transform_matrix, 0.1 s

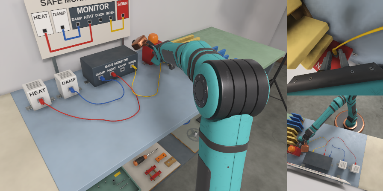R 663 -690 53, 50 -66 -56, 20 72 -67, 24. Camera 166 212 579, 43 -66 -62, -82 -57 4
matrix: -0.844 0.200 0.497 0.663 -0.220 0.717 -0.661 -0.690 -0.489 -0.668 -0.562 0.053; gripper: 0.024

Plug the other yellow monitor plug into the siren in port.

matrix: -0.844 0.199 0.498 0.662 -0.220 0.719 -0.659 -0.689 -0.489 -0.666 -0.563 0.054
